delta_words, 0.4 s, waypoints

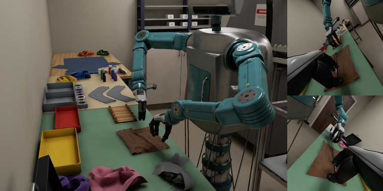R -8 526 1291, 0 97 -23, 3 -23 -97, 33, tips 15 23 124, 21 71 125, 4 71 125. L 66 526 1077, -14 98 17, 59 22 -78, 33, tips 15 -23 124, 21 -71 125, 4 -71 125. Base. Camera 589, 0 31 95, 100 0 0

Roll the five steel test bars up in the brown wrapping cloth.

R right 26 up 5 away 2 tipaway 8 ccw 12 tipleft 1 open 9t500495500i500505500m500504500 L right 16 up 5 away 11 tipnear 6 cw 11 tipright 4 open 10t500505500i500495500m500495500 B500500500
